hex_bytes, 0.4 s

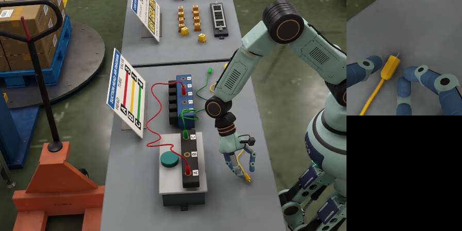R 147 1229 1078, 27 85 -46, -92 9 -37, 22, tips 0 -39 147, 8 4 147, -8 4 147. Base. Camera 1266, -5 66 75, 100 7 0

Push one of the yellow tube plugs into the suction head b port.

7677F28CD79D81089FDC680080C800800800800800800800800800800
